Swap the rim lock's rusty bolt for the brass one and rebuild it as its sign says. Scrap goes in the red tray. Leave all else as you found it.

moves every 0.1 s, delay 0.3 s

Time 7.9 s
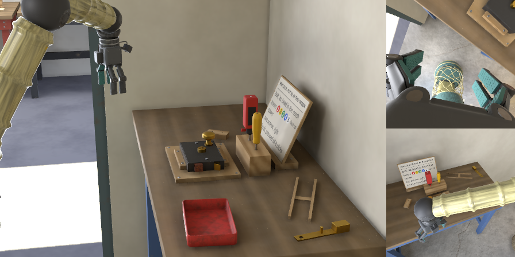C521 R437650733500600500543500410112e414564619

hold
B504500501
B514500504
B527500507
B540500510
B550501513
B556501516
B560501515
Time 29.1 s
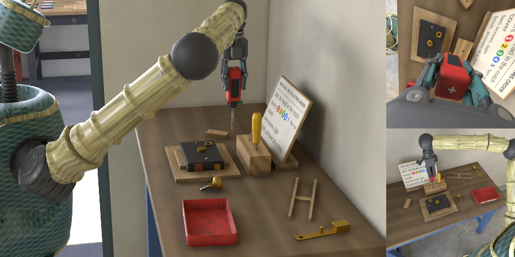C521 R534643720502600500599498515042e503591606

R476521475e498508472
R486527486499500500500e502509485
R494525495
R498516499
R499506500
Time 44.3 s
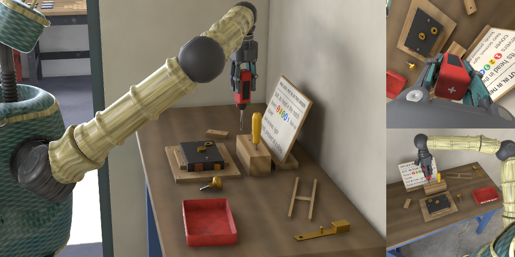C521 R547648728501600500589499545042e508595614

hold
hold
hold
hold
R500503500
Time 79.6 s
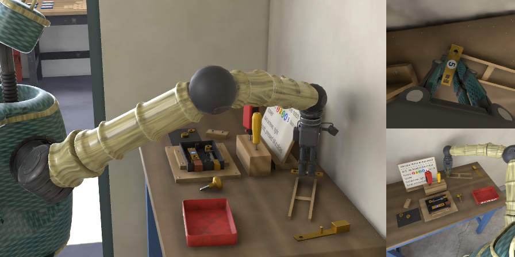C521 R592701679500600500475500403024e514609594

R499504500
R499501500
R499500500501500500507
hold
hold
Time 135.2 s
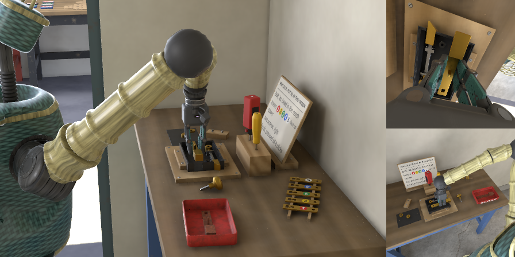C521 R506695710500600500401500485024e500588601

hold
hold
hold
hold
hold
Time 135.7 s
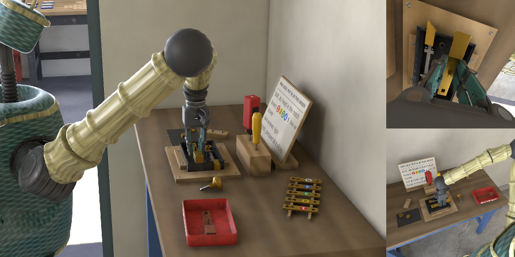C521 R506696711500600500401500485024e500588601

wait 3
R499498500498500500500
R498498501495501499500
R498499502494501499500e492488518
R498500502495500499500
R499501500497500499500
R500503500
R500504500e499497505
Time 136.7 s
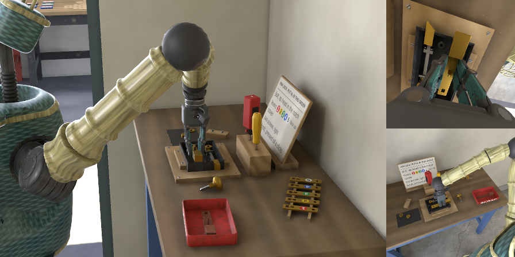C521 R505696711501600494401500486024e498585606

R499504500e498497505
R499505500e498498505
R500505500e499499504
R500498500e501501497
Re501502495
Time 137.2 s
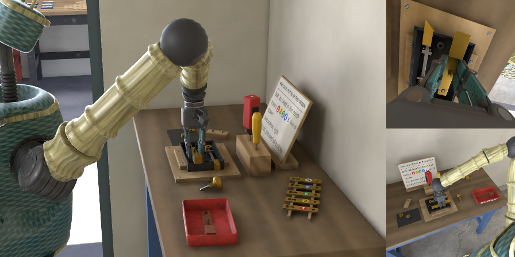C521 R505698711501600492401500486024e497584610

hold
hold
hold
hold
R499499500501500500500
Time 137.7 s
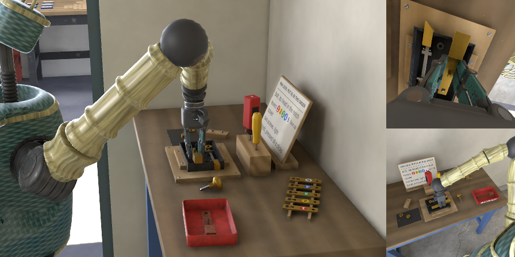C521 R505698711501600492401500486024e497584609

R499498501503500500500e496496495
R500498500505500501500e493494493
R499499500505500501500e493494494
R499501500e494494499
R500499501500500500500e500500500
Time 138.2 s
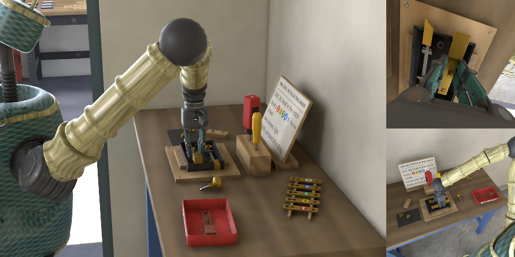C521 R505698711501600496401500486024e496583609

hold
R500499501501500500500
hold
hold
hold
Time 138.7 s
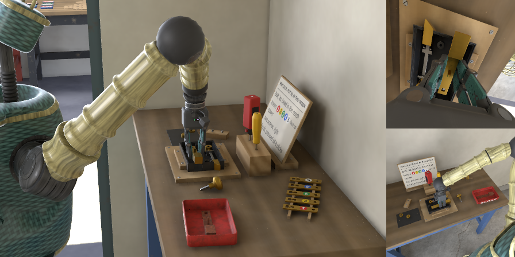C521 R505698711500600499401500486024e495582607

hold
R499499500501500500500e498499497
R499499500502500500500e495496498
R499501500e493493501
R500504500e493492506
R500499501e500500500
R500498500
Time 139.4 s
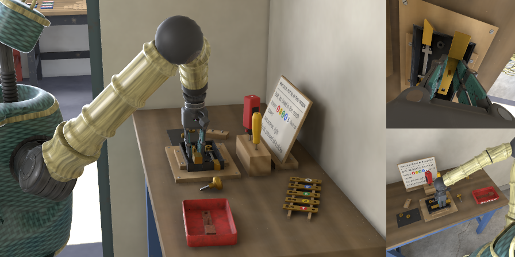C521 R505697711500600500401500486024e494581606

hold
hold
R499499501
hold
hold
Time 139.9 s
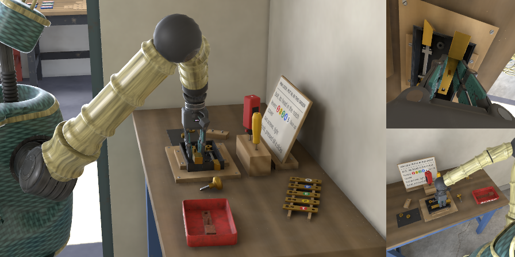C521 R505698711500600501401500486024e493580606

hold
R500500500
R500501500
R500502500
hold
hold
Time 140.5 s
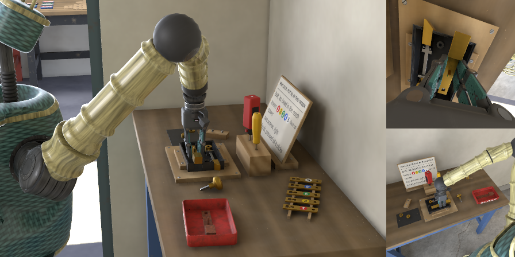C521 R505698711500600501401500486024e493580607

hold
R500501500
hold
R500501499
R499501499
R498501500
R499501501
R500501502
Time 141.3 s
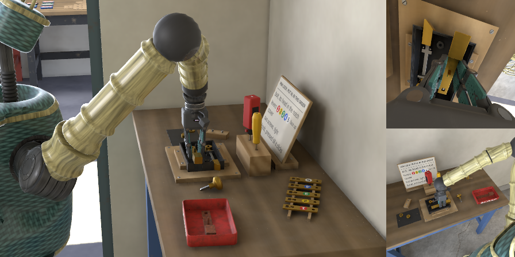C521 R505698711500600500401500486024e493580607

R499501501
R499501500501499500500
hold
hold
R499501500501500500500
R500500500501502500500
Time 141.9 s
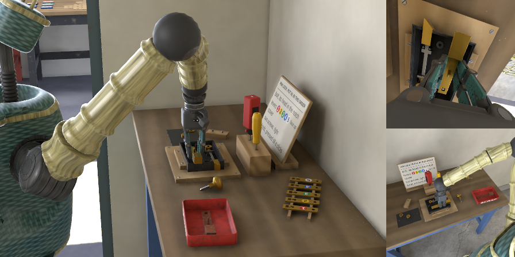C521 R505698711500600500401500486024e493580608

R500501500
hold
R500501500500501500500
R500501500499501500500
hold
R500500501500500500500
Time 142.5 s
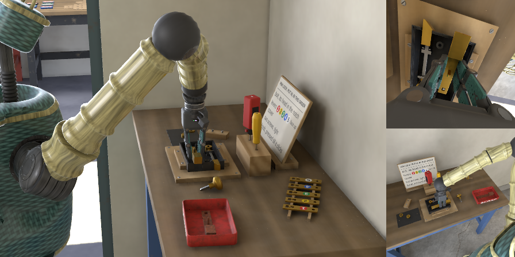C521 R505698711500600500401500487024e492579608

R500501501500499500500
R500501501500498500500
hold
R500502500
hold
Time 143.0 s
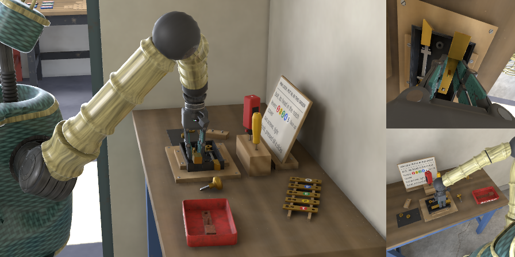C521 R505698711500600498401499487024e493579609

R500502500500500500500
R500502500500501500500
R500501500499501500500
R499501500499500500500
R499501500499500500500
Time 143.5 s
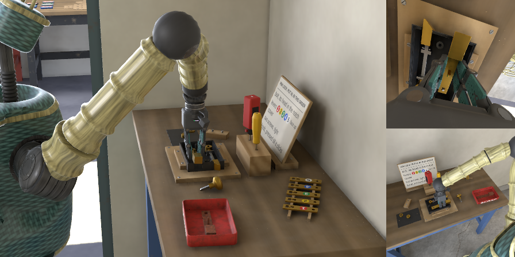C521 R505699711500600497401499486024e493579610

R499501500499500500500
R500501500499500500500
R500501500499500500500
R500502500499500500500
hold
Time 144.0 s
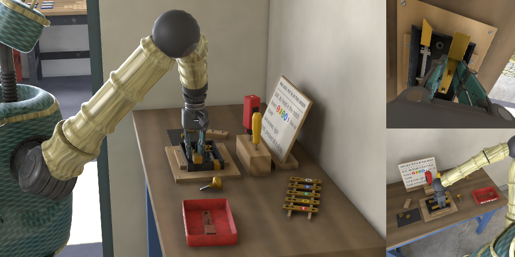C521 R505699711500600494401499486024e492579612

R500502499500500500500
R500501499499500500500
hold
R500500500498500500500
R500500500
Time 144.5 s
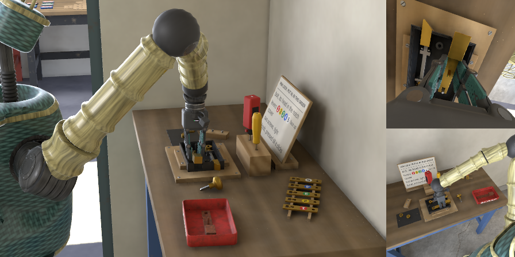C521 R505700711499600492401498486024e492579614

R500500500
R500501500500500500500
hold
R500502499
R500501499500500500500
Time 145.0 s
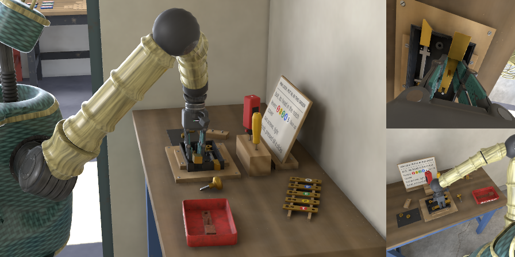C521 R505700711499599490401498486024e492578616

hold
R499501500499500500500
hold
hold
R500499500500500500500
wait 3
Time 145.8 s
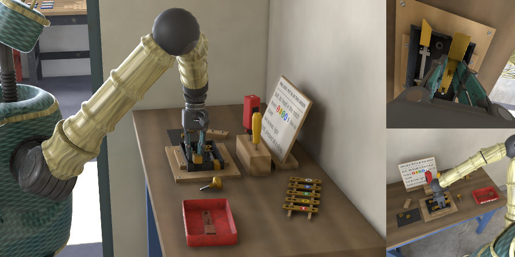C521 R505700711499599490401497487024e492578616

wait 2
R499498501500500498500e493493504
R499498501501499497500e487489506
R499500500503499498500e489491502
R500502499504500500500e493494497
R500504498505500501500e495496495
R500499500499500500500e502502499
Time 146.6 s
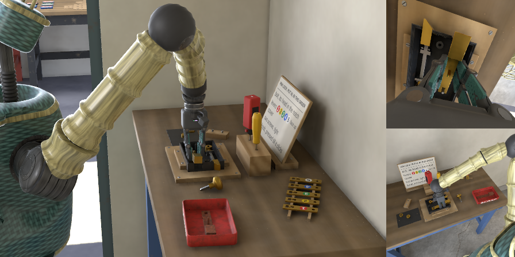C521 R505700711501600491401500486024e490576617

Re505504501
R500500501499500500500
hold
hold
hold
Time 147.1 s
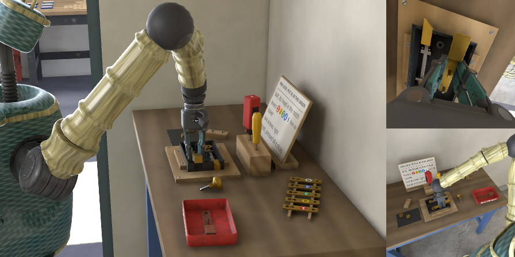C521 R505700711501600493401500486024e488575616

R500498501501500500500e496496501
R500497500e492493503
R500497500500499500500e491493505
R500497501499498500500e492494506
Re495496504
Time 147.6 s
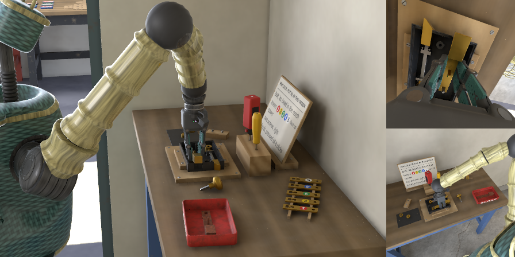C521 R505699711501600494401500486024e488575616

R500499500
hold
R500499500
hold
hold
R500499500501500500500
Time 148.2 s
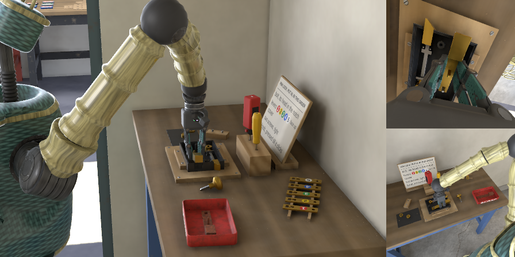C521 R505699711501600494401500484024e485572618

R500501499503500500500
R499502499504500501500
R500499500500500500500
R500498500499500500500
hold
hold
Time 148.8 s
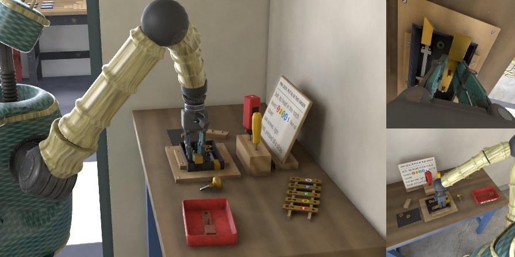C521 R505700711500600498401500484024e486573616

R500499500
hold
hold
R499499500500500500500
R500500500
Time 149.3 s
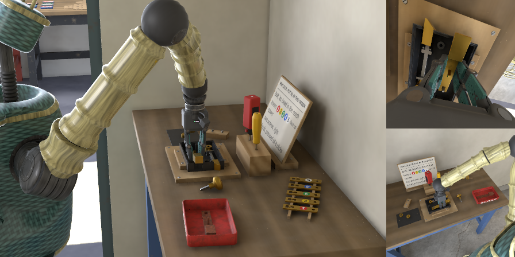C521 R505699711500600497401500484024e485572616

hold
R500500501
R499500500
R499500500
R500500500
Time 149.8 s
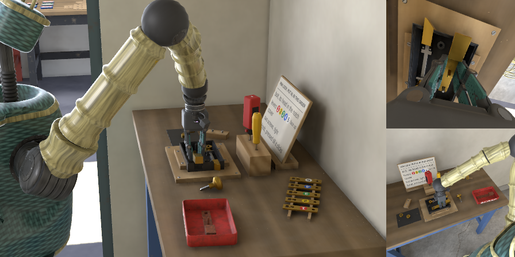C521 R505700711500600497401500484024e486573616

R500500500500499500500
hold
R500500501
hold
R500500500
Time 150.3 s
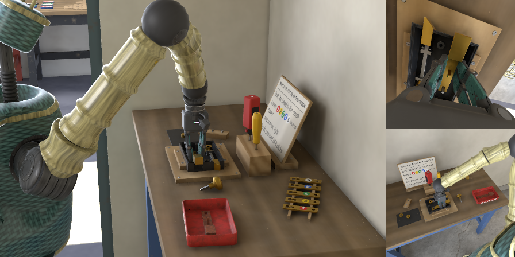C521 R505700711500600497401500484024e486573616

hold
R500500500
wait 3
R500501500
R500501500501500500500
R499502500503500501500
R500502499504500501500
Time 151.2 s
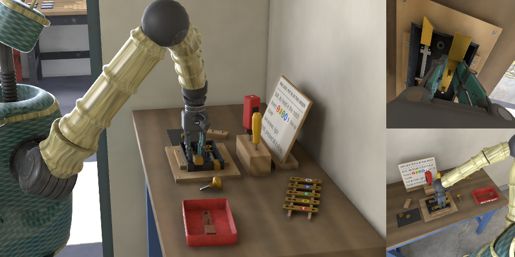C521 R505701711500600498401500484024e486573616

R500503499504500501500
R499503499504500501500
R499504499504500501500
R500504499
R500504500500500500500e497497505
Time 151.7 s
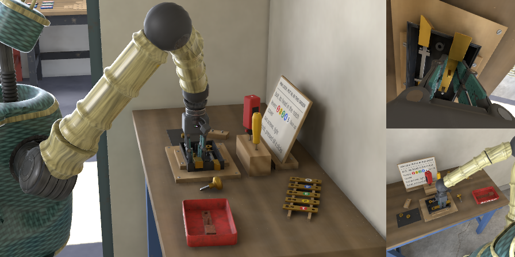C521 R505702711499600505401500484024e487574612

R500504500e493493510
R500499500e503503497
Re506506494
hold
hold
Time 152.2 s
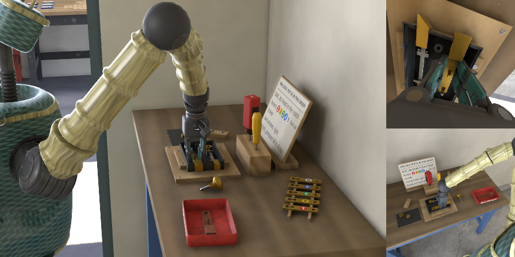C521 R505704710499600508401500484024e487574611

hold
hold
R500500500500500500510
R499500500500500500505
hold
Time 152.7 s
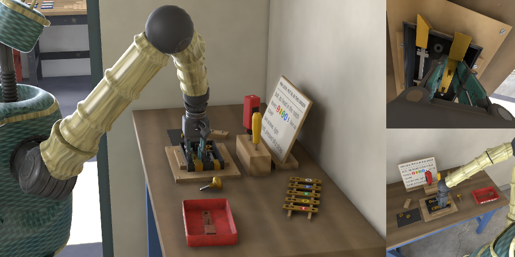C521 R505704710498600508401500484024e489576610

R498500500
R499495500
R499484500
R501474498500499500500
R506471493500497500500e495499478
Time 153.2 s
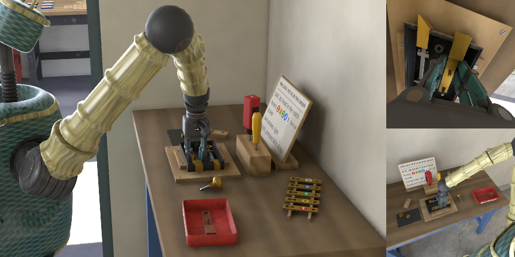C521 R506703710498600508401500484029e489576610

R516476484500493500500e502507469
R530488470499487499500e510517460
R540496460499483499503e514524455
R543500457499481499500e514528454
R543500456498481498500e511529456
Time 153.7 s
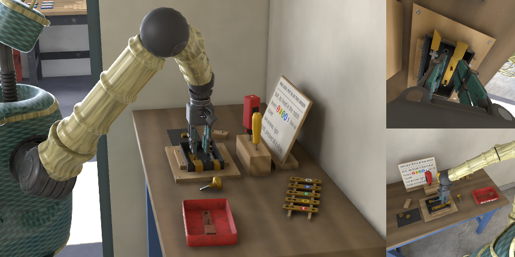C521 R510691705498600508403500476029e486575599

R543500456498481498500e509528459
R543500456498481499500e507527462
R543500456498481498500e505527465
R544500456498481498500e504527468
R544500456498481498500e503526471
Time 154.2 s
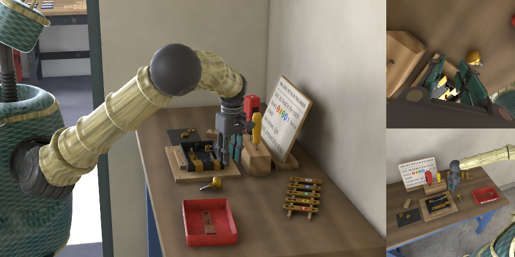C521 R534691680498600506418501443032e493591574

R543500457498481498500e502524475
R543500457498481498500e502523478
R544499456498481498500e502522480
R543499456498481498500e502521483
R540502460498483498500e502518488
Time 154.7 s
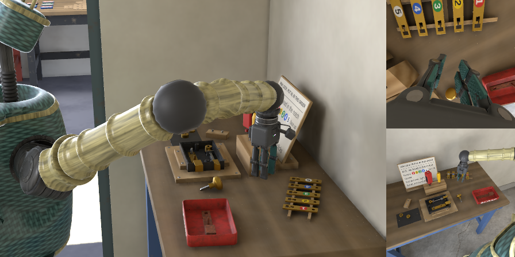C521 R557691656498600503443501418032e495606556

R532508468498486498500e503515492
R522512479499490499500
R511514490499495499500
R504512498
R500505501
